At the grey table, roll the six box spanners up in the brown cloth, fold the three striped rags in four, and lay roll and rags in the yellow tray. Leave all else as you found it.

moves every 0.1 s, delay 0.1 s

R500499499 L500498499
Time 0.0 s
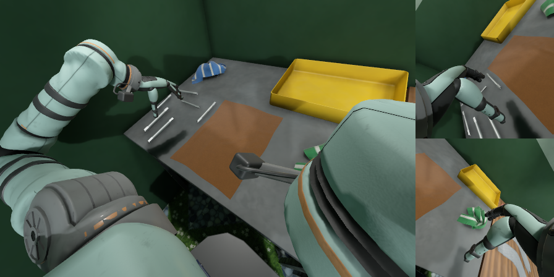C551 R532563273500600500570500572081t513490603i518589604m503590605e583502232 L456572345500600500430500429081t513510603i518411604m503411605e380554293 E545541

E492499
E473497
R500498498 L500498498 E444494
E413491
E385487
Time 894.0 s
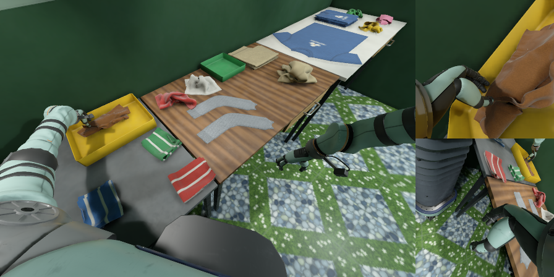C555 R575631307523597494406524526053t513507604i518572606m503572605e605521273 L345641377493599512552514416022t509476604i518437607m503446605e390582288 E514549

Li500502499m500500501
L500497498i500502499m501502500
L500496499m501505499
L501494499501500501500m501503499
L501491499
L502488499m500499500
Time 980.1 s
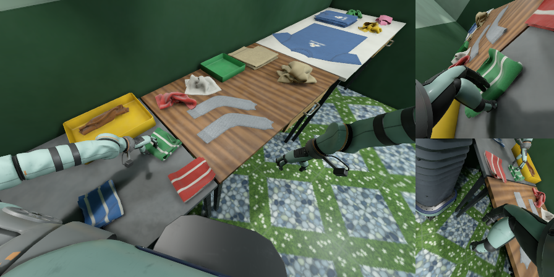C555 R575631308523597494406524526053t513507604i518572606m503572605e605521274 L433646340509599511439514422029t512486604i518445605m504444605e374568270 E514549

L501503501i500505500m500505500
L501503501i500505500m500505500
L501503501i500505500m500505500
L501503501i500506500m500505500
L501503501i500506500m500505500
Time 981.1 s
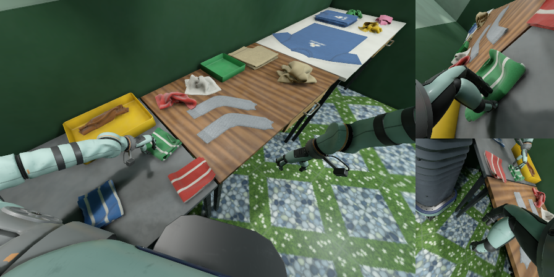C555 R575631307523597494406524526053t513507604i518572606m503572605e605521273 L434646341509599512439515422015t512488604i518460605m504459606e374569271 E514549

Lt501488499i499502499m500502498
Lt502474495i498510495m501506496
Lt503463488i498517490m501510494
Lt504466486i497518489m501510494
Lt504468486m500509495
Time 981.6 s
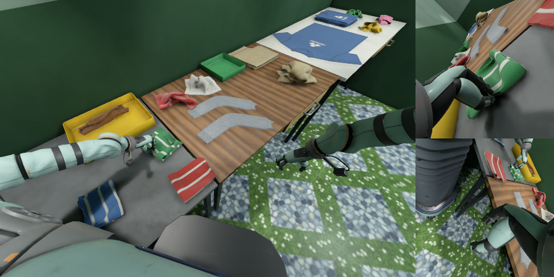C555 R575631307523597494406524526053t513507604i518572606m503572605e605521273 L434646341509599512439515422000t513476603i518465603m504465603e375569270 E514549

Li497518489
Lt504468485i497518488
Lt504467485
L500500499
L501499499
L501497500
L501495500
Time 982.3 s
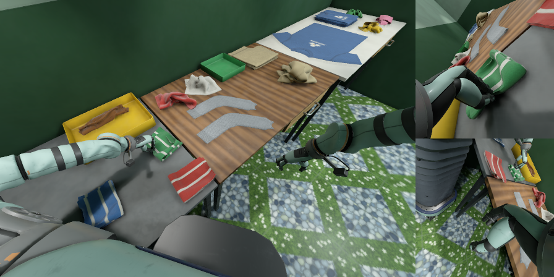C555 R575631307523597494406524526053t513507604i518572606m503572605e605521273 L434646341509599512439515422000t513475604i517464603m504465604e374570270 E514549

L501493500
L501491500m501509494
L501490500
L502489500
L502488501
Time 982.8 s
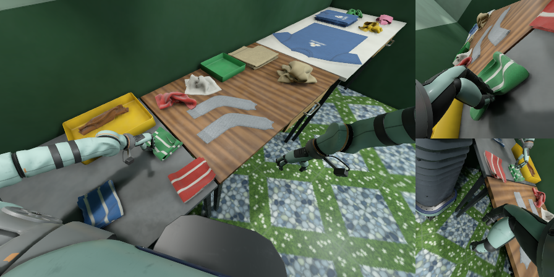C555 R575631307523597494406524526053t513507604i518572606m503572605e605521273 L435643342509599512439515422000t513475604i517464603m504465604e374567270 E514549

L502487501
L502487501
L502487501
L502487500
L502489500
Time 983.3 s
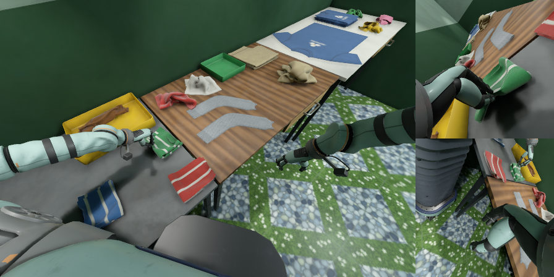C555 R575631307523597494406524526053t513507604i518572606m503572605e605521273 L435637343509599512439515422000t513475604i517464603m504465604e373563271 E514549

L501492500
L501495500
hold
hold
hold
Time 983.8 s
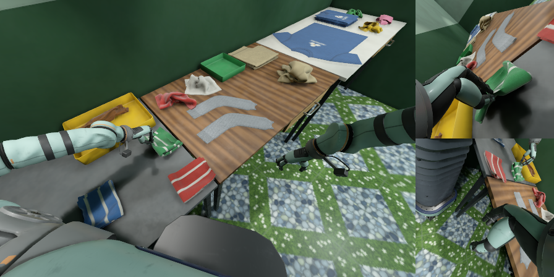C555 R575631307523597494406524526053t513507604i518572606m503572605e605521273 L436634343510599512439515422000t513475604i517464603m504465604e373561272 E514549

hold
hold
L500499498
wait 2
L501496500
L501494501
L501491501
L502487502
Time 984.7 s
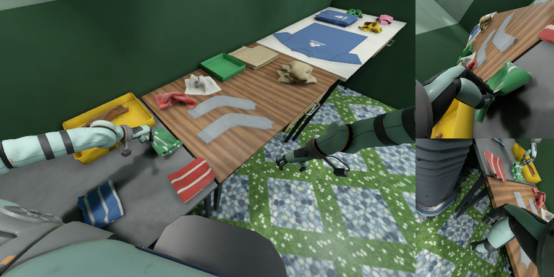C555 R575631307523597494406524526053t513507604i518572606m503572605e605521273 L436632344509599512439515422000t513475604i517464603m504465604e373559272 E514549

L503485503
L503484503
L503483503
L503483503
L503484502
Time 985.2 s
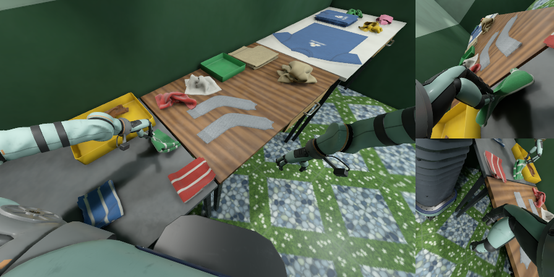C555 R575631307523597494406524526053t513507604i518572606m503572605e605521273 L437625346509599512439515422000t513475604i517464603m504465604e373555274 E514549

L502483503501501499500
L501483503
L501483502500502500500
L501483502
L500483503500502500500
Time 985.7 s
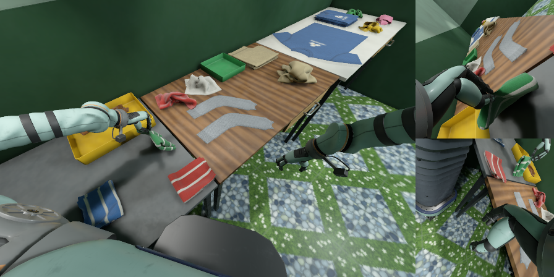C555 R575631307523597494406524526053t513507604i518572606m503572605e605521273 L438616348510599512437516424000t513475604i517464603m504465604e374547275 E514549

L500484502500502500500
L501486501
L501490501500501500500
L500493500
L500496499
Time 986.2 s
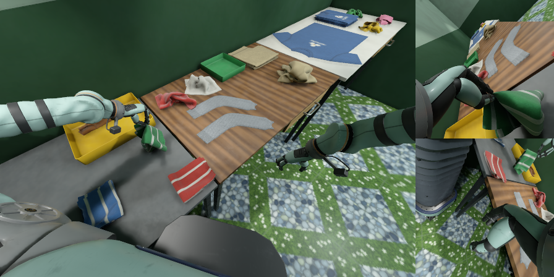C555 R575631307523597494406524526053t513507604i518572606m503572605e605521273 L438610350510599512435516425000t513475604i517464603m504465604e374543275 E514549

L501497499
L501498499
hold
hold
hold
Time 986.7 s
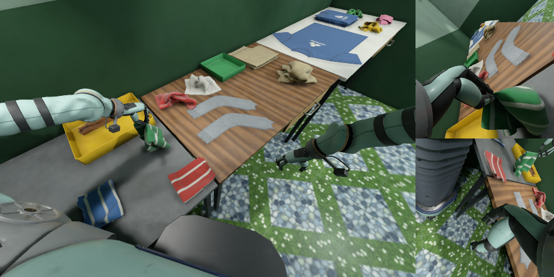C555 R575631307523597494406524526053t513507604i518572606m503572605e605521273 L438609350511599512435516425000t513475604i517464603m504465604e374543275 E514549

hold
hold
hold
hold
hold
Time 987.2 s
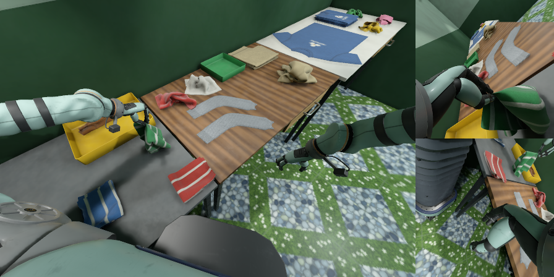C555 R575631307523597494406524526053t513507604i518572606m503572605e605521273 L438609350511599512435516425000t513475604i517464603m504465604e374543275 E514549

hold
hold
hold
hold
hold
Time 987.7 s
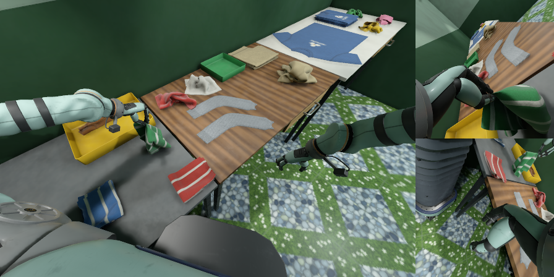C555 R575631307523597494406524526053t513507604i518572606m503572605e605521273 L438609350511599512435516425000t513475604i517464603m504465604e374543275 E514549

hold
hold
hold
hold
hold
L500500498
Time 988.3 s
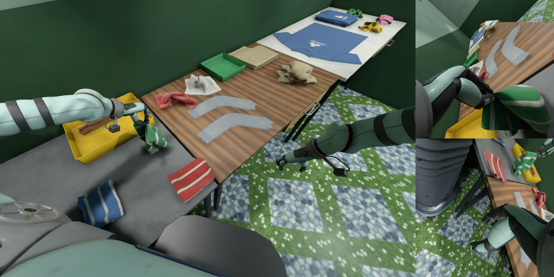C555 R575631307523597494406524526053t513507604i518572606m503572605e605521273 L438609350511599512435516425000t513475604i517464603m504465604e374543275 E514549

L500502498
L500504497
L499506496501499500500
L499508495501498500500
L500510495500498500500
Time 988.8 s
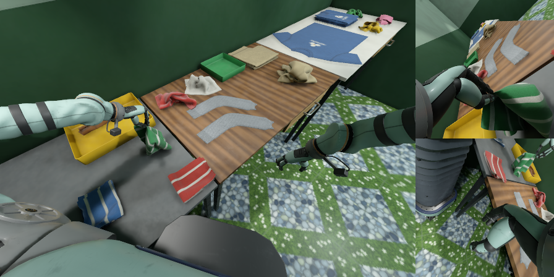C555 R575631307523597494406524526053t513507604i518572606m503572605e605521273 L437612349510599512436516425000t513475604i517464603m504465604e374544275 E514549

L499511495
L499510495500499500500
L499510495500498500500
L499510495
L499510495500499501500
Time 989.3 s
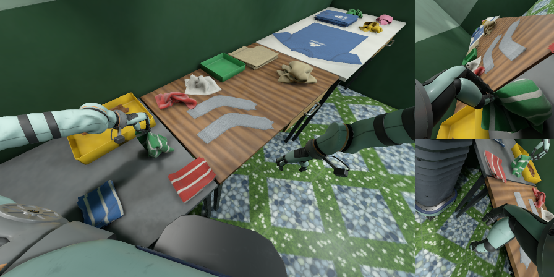C555 R575631307523597494406524526053t513507604i518572606m503572605e605521273 L437619347510599512438516423000t513475604i517464603m504465604e373548274 E514549

L498509494
L498509494
L498509494
L498510494
L498510494
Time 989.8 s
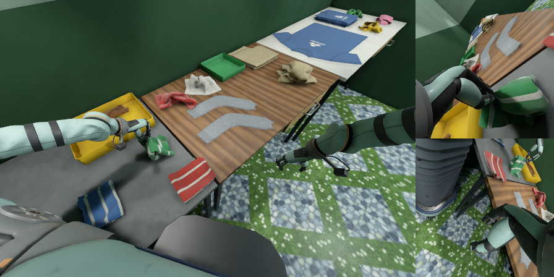C555 R575631307523597494406524526053t513507604i518572606m503572605e605521273 L435625344509599512439515423000t513475604i517464603m504465604e373552273 E514549

L498508495
L498507495
L499505496
L499502497
L500500498
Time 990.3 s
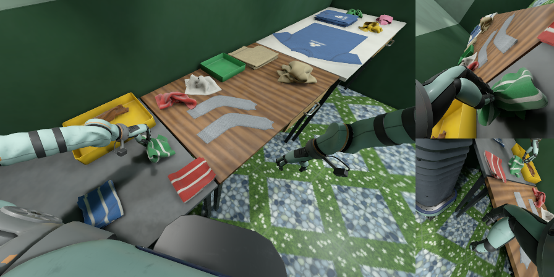C555 R575631307523597494406524526053t513507604i518572606m503572605e605521273 L434630342509599512439515423000t513475604i517464603m504465604e372555271 E514549

hold
hold
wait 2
L499498498
L497499496
L494499493500501500500
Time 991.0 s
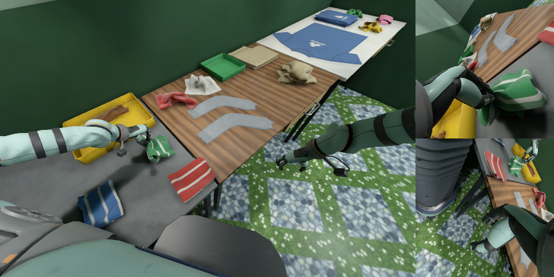C555 R575631307523597494406524526053t513507604i518572606m503572605e605521273 L434630342509599512439515423000t513475604i517463603m504465604e372555271 E514549

L492498492500502499500
L490499490500502500500
L489499489500502500500
L489499489500502500500
L489499489501502500500
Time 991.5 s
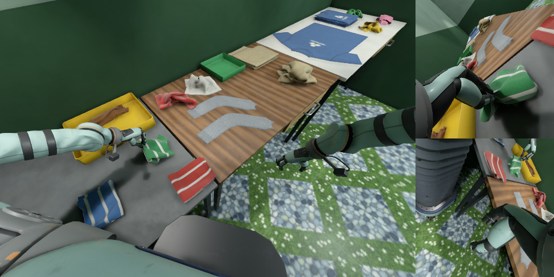C555 R575631307523597494406524526053t513507604i518572606m503572605e605521273 L429631338510599512436516424000t513475604i517463603m504465604e372548270 E514549

L490500489500502500500
L490500489500502500500
L490500489500503501500
L490502488
L490503489500502500500
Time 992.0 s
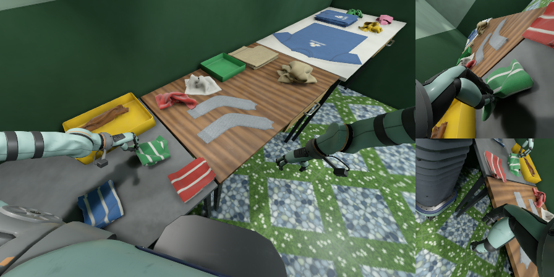C555 R575631307523597494406524526053t513507604i518572606m503572605e605521273 L422632333511599512433516427000t513475604i517463603m504465604e373539270 E514549

L490503489500503500500
L490503489
L490503489500502500500
L491503489500502500500
L492502491500502500500
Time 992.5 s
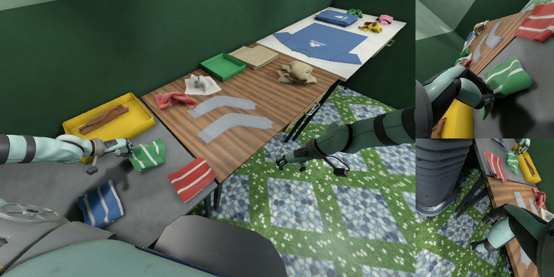C555 R575631307523597494406524526053t513507604i518572606m503572605e606521273 L416634327511599512430516430000t513475604i517463603m504465604e373536269 E514549

L494501493
L497500495
hold
hold
hold
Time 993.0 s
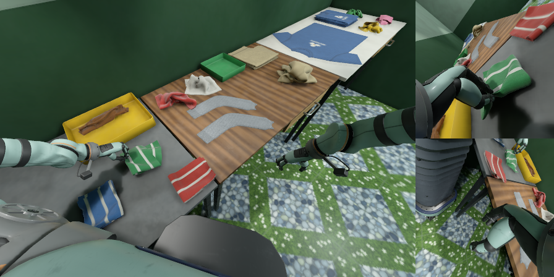C555 R575631307523597494406524526053t513507604i518572606m503572605e606521273 L413635325511599511429516431000t513475604i517463603m504465604e373535269 E514549

L500500498
L499501497500501500500
L497503496
L496505495500501500500
L496506494500501500500
L495507494500502500500
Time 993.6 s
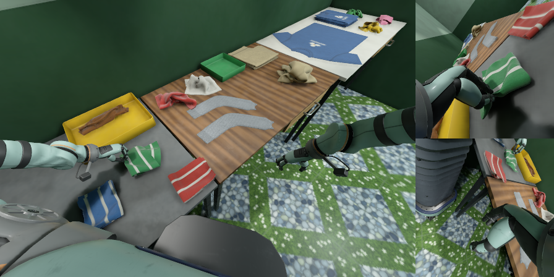C555 R575631307523597494406524526053t513507604i518572606m503572605e605521273 L412637324512599511428516432000t513475604i517463603m504465604e373537269 E514549

L495507494
L496506495
L497506496
L498506496500501501500
L498505496
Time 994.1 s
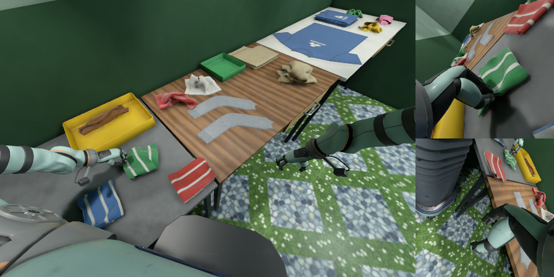C555 R575631307523597494406524526053t513507604i518572606m503572605e606521273 L409643321512599511427516434000t513475604i517463603m504465604e372540269 E514549

L498504497500500500500
L499502497
L500501498
hold
hold
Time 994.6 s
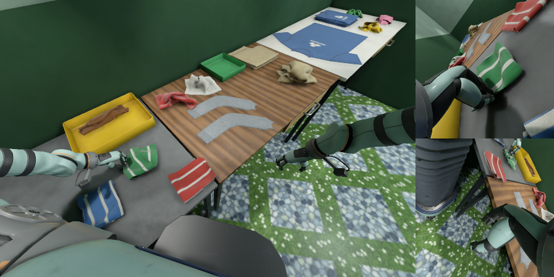C555 R575631307523597494406524526053t513507604i518572606m503572605e606521273 L408645320512599510427516434000t513475604i517463603m504465604e372542269 E514549

hold
Lt496505501i500494502m500491501
Lt496509501i500492502
Lm500491501
Lt498506500i500492502m500490501
Li500492501m500491501
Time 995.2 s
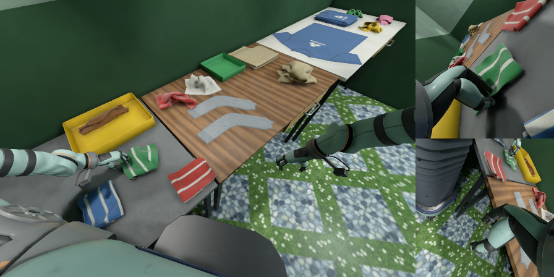C555 R575631307523597494406524526053t513507604i518572606m503572605e606521273 L408645321512599510427516434013t510482605i517457605m504456605e372542269 E514549

Li500492501
Li500492500
Li500492500
hold
Li500497499
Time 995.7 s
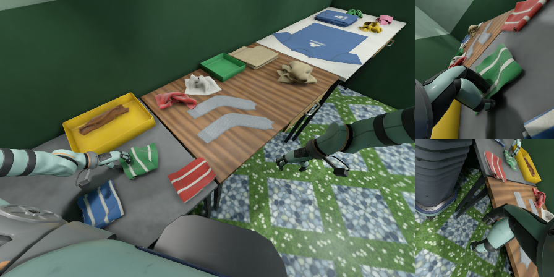C555 R575631307523597494406524526053t513507604i518572606m503572605e606521273 L408645321512599510427516434024t509483604i517445606m504448606e372542269 E514549

hold
hold
L500497498
L500495498
L500493498
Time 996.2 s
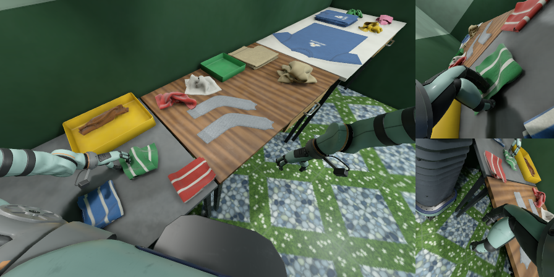C555 R575631307523597494406524526053t513507604i518572606m503572605e606521273 L408645320512599510427516434025t509483604i517443605m504448606e372542269 E514549

L499491498
L499489497
L499488497
L499485497500500501500
L499483497499500501500
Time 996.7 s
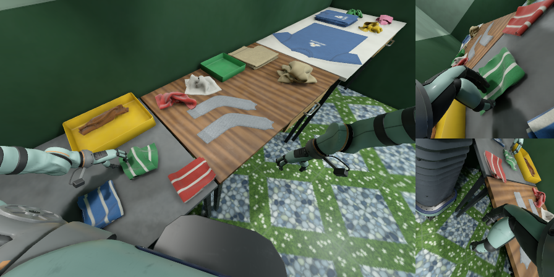C555 R575631307523597494406524526053t513507604i518572606m503572605e606521273 L407640320512599510427516434025t509483604i517443605m504448606e372537268 E514549

L498481497499500501500
L499479497499500502500
L499480497498500502500
L499482497
L500486498
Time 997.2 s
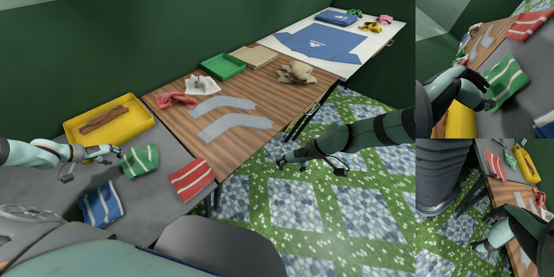C555 R575631307523597494406524526053t513507604i518572606m503572605e605521273 L406630319508599508426511434025t509483604i517443605m504448606e374527266 E514549

L500491498499500501500
L500495498
L501497499500500500500
hold
hold
L506499497t504499500i500496500m500492499
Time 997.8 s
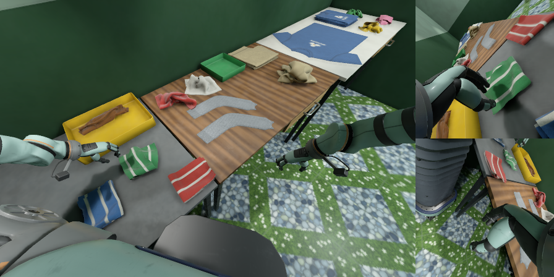C555 R575631307523597494406524526053t513507604i518572606m503572605e605521273 L406627319508599507426510434025t509483604i517443605m504448606e375523266 E514549

L512499496500501499500t504504500i500491500m500486499
L521499494499501498500t503510500i500486500m500482500
L530499493498501497500t501512500i500486500m500485500
L536499492498502497500
L540500491498502496500
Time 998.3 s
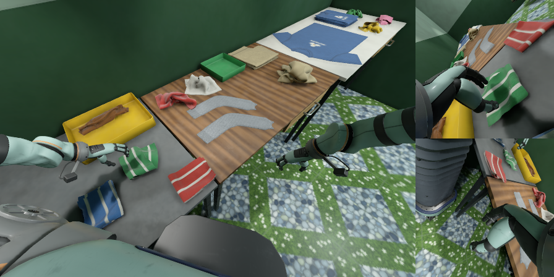C555 R575631307523597494406524526053t513507604i518572606m503572605e606521273 L415627317511599505426511434048t513491604i517430605m504430605e375524266 E514549

L542500491498502496500m500498500
L540499491499502496500
L532499491499502497500
L525500492499501498500
L523500493499500497500e500511509
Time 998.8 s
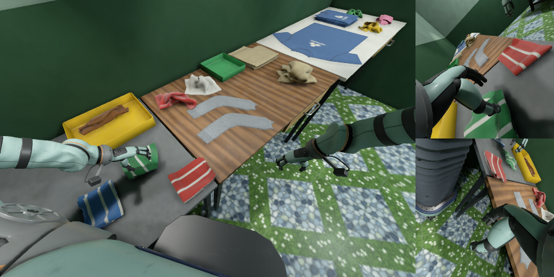C555 R575631307523597494406524526053t513507604i518572606m503572605e605521273 L436627312518598501423514437057t513495604i517426605m503426605e374533269 E514549

L525500493499500498500e501508515
L529502491499501498500e503511519
L529506488499501498500e505517519
L525505487498501499500e506515517
L523506487
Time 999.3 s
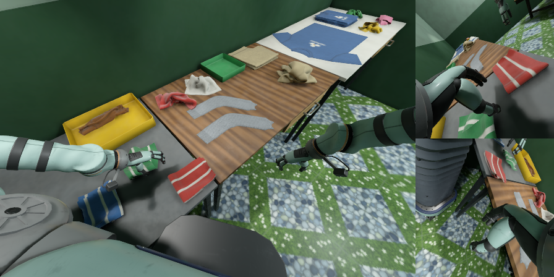C555 R575631307523597494406524526053t513507604i518572606m503572605e605521273 L449629308522598499424516437057t513495604i517426605m503426605e375538276 E514549

L522506487499501499500
L521506487498501499500
L521506486498501499500
L521505487
L520505488499500499500
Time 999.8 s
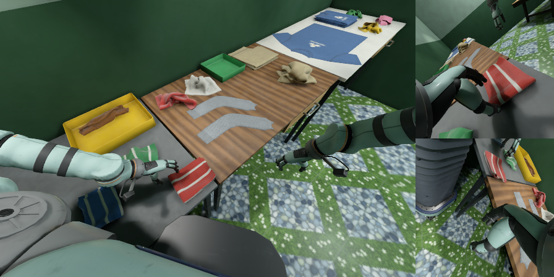C555 R575632307523597494406524526053t513507604i518572606m503572605e605522273 L462634301523597495423515438057t513495604i517426605m503426605e379546285 E514549

L516504490
L511502493499500499500
L507501495
hold
hold
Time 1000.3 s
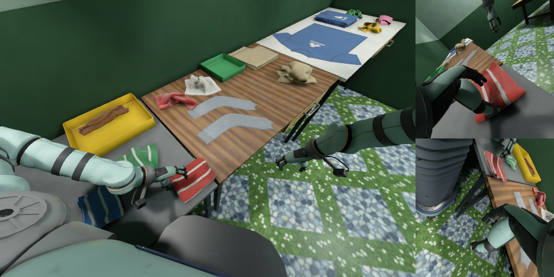C555 R575632307523597494406524526053t513507604i518572606m503572605e605521273 L469636297525597493423515438057t513495604i517426605m503426605e382553290 E514549

hold
hold
L500500499
L500502499
L501504499
L501506499
